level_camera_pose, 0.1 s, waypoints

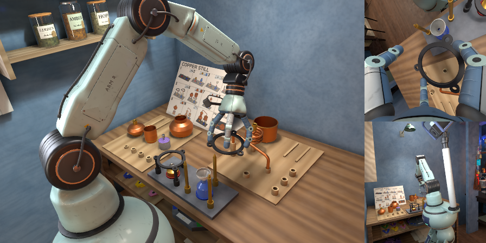R 110 485 707, -19 87 -45, 22 48 85, 109, tips 0 -58 148, 63 31 147, -54 26 147. Base. Camera 1472, -4 49 87, 100 8 0
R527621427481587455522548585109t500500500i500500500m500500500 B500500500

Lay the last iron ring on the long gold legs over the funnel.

R514619420471582451537557574095i483495502m517496500
